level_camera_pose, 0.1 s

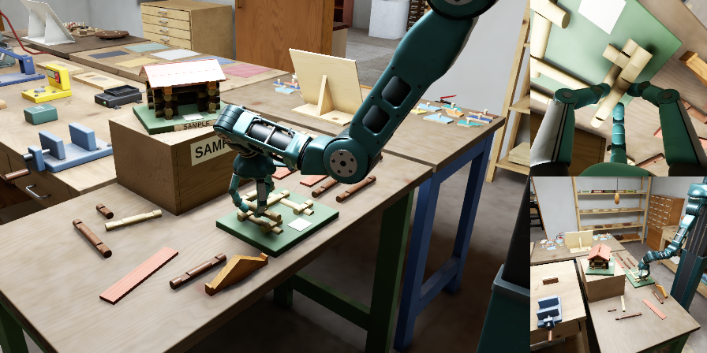R -22 578 1015, -1 100 0, -64 0 -77, 26, tips 0 -22 152, 18 11 152, -18 10 152. Base. Camera 648, 0 44 90, 100 -1 0
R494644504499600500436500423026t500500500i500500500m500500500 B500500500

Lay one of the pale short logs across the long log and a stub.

R496646505499600500433500426012t500506498i499496499m501497499
